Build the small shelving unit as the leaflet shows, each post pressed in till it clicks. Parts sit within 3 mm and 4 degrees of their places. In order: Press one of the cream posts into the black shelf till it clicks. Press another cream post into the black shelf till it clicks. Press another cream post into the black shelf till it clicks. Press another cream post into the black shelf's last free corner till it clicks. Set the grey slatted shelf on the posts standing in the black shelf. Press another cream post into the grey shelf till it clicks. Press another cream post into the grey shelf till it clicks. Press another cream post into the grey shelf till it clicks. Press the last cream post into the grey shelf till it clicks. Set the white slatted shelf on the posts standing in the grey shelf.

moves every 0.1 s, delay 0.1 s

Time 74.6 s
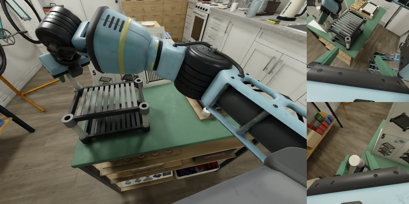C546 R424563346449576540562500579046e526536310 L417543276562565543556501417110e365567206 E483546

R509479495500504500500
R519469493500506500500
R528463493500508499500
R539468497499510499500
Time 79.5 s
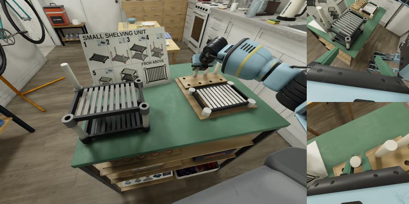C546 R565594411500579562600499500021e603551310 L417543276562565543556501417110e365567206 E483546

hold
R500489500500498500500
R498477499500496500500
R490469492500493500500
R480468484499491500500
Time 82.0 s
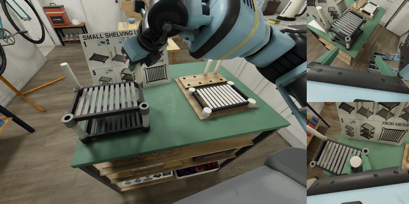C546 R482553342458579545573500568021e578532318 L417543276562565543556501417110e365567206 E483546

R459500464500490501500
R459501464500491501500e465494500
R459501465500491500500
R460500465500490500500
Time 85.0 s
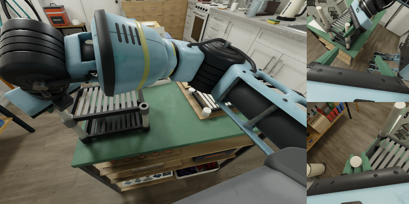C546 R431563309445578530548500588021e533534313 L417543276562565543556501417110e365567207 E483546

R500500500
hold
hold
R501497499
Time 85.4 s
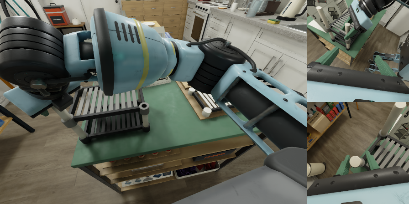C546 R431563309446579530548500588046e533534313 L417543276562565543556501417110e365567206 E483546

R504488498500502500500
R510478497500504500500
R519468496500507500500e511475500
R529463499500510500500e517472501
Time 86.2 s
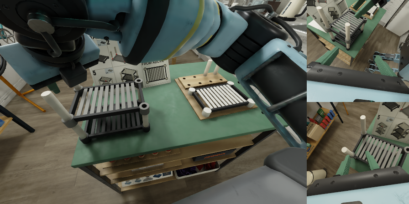C546 R452543311453578540565501576046e545522314 L417543276562565543556501417110e365567206 E483546

R551504526500510500500
R551506527500510500500
R550507528500509499500
R548508529499510499500
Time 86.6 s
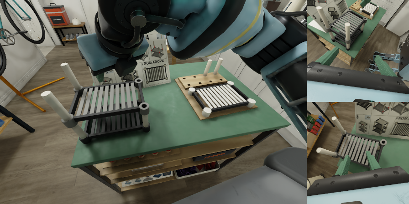C546 R474545322459579546576501566049e564524318 L417543276562565543556501417110e365567206 E483546

R547509531499510499500e543507496
R546510532500509499500
R546510533500509500500
R544511534500510500500
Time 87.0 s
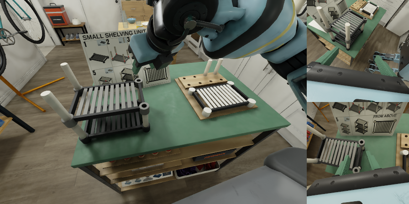C546 R495549336466579551584501554049e584528316 L417543276562565543556501417110e365567206 E483546

R543512535500510500500
R542513536500510499500
R542513536500509499500e528507488
R541514536500509500500
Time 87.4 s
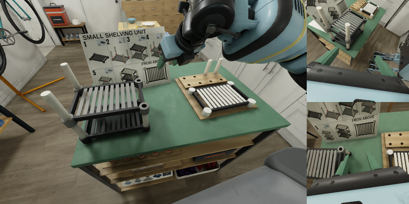C546 R514554351475580555591501541049e599534312 L417543276562565543556501417110e365567206 E483546

R542513536500510500500
R542514536500510500500
R541513536500509500500
R542513536501509500500
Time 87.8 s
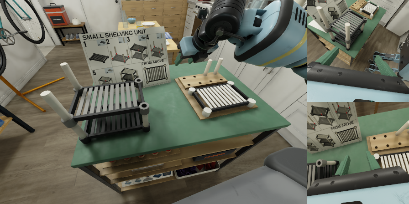C546 R533560367483580558596501528049e609538307 L417543276562565543556501417110e365567206 E483546

R542513536501510500500e512505492
R541514536500510500500e507502495
R541513536500509500500e504503497
R542514535500509500500e503504498
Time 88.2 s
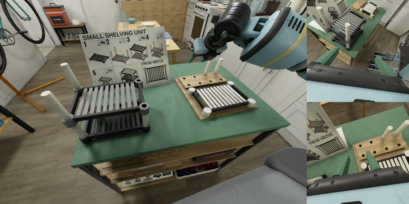C546 R551567383491580560599501514049e614541304 L417543276562565543556501417110e365567206 E483546

R542514535500510499500
R541513535501510499500
R539512534501509500500
R537511532500508500500
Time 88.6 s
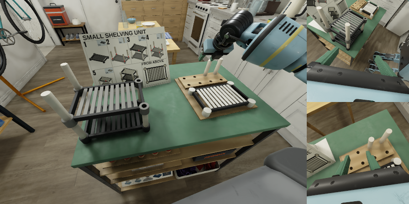C546 R570573398501580561600500499049e614543303 L417543276562565543556501417110e365567206 E483546

R529509525500507500500
R519506517501505500500
R509502509
R502500503
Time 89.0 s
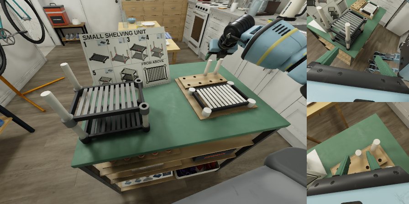C546 R582576408506579560600500490049e611544306 L417543276562565543556501417110e365567206 E483546

hold
hold
R500507503
R501516507
R501524510
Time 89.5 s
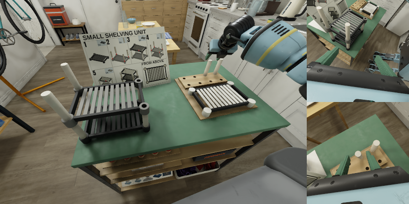C546 R582577409506579561600500490049e610545306 L417543276562565543556501417110e365567206 E483546

R501527511500500500495
R500525510
R501521508500501500495
R500517506
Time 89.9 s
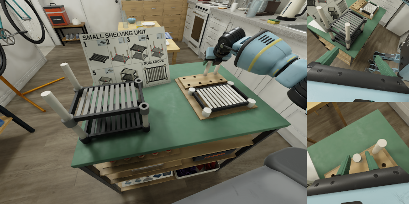C546 R583588413506579560600499490044e607549308 L417543276562565543556501417110e365567206 E483546

R500514505
R500508502
hold
hold
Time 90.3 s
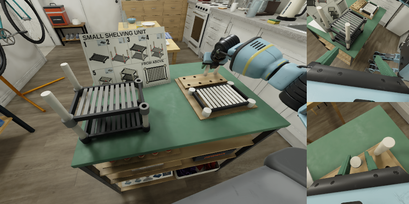C546 R583594415507579560599499490040e604551309 L417543276562565543556501417110e365567206 E483546

R500500500500500500460
hold
hold
hold
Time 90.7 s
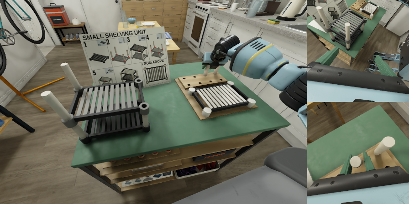C546 R583594415507579560599499490024e605551309 L417543276562565543556501417110e365567206 E483546

hold
hold
R500489500500498500500
R498478499500496500500
R490471494500493500500e506486498
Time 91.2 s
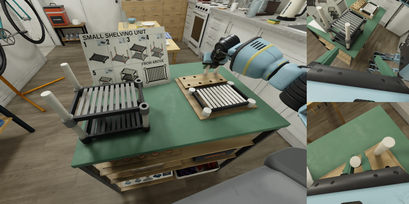C546 R583592415506579561600499491021e605550309 L417543276562565543556501417110e365567206 E483546

R481470487500491500500
R471474479500492500500
R463480474500492500500
R459484472499492500500
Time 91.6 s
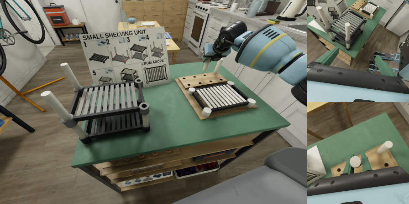C546 R575580410499579561600499502021e608545307 L417543276562565543556501417110e365567206 E483546

R458486471499492500500
R458487470500492500500
R458487470500492501500
R458487471499491501500e497493502
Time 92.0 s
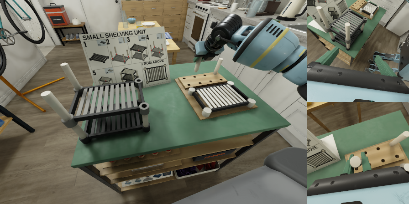C546 R556574397492579560599499514021e610544306 L417543276562565543556501417110e365567206 E483546

R457487471499491500500
R457487470500492500500
R458487470500492500500
R458487470499492500500
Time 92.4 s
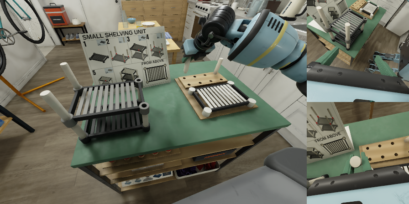C546 R538567384484579559596500527021e607541308 L417543276562565543556501417110e365567206 E483546

R458486470499491500500
R458486470500491500500e483492508
R458487470500492500500e481489508
R458487471500492500500
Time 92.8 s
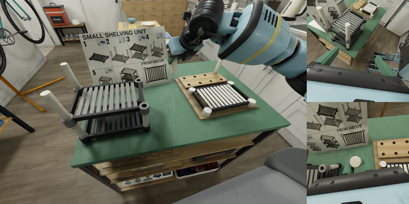C546 R519561371477580556592500539021e600539312 L417543276562565543556501417110e365567206 E483546

R459488471500492500500
R461488472500492501500
R464488474499492501500
R472491479499494500500
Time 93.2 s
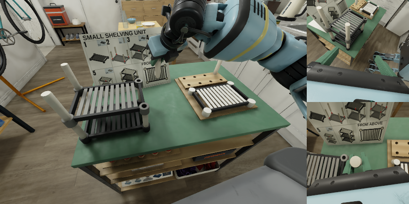C546 R501556358470579553587500550021e590535316 L417543276562565543556501417110e365567206 E483546

R480494486500496500500
R490496493
hold
R500500500
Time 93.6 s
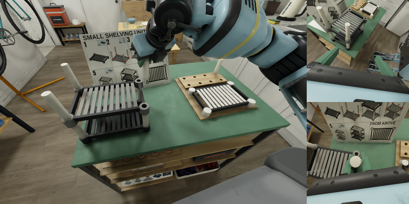C546 R491553352466580550583500555021e583533317 L417543276562565543556501417110e365567206 E483546

hold
hold
hold
R492502506
R484504512
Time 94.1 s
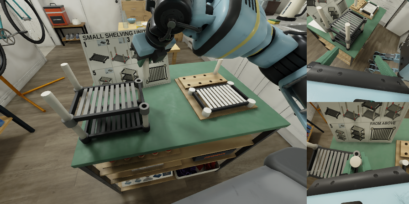C546 R491553352466580550583501555021e583533317 L417543276562565543556501417110e365567206 E483546

R481507514
R483508513
R489510509
R494511504
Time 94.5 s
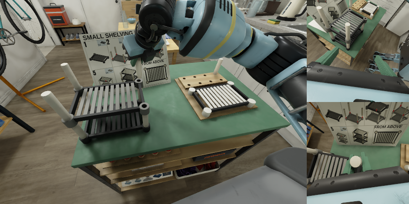C546 R484556358466580550583500555021e575534318 L417543276562565543556501417110e365567206 E483546

R497511501
R499510500
R501510500
R501512500
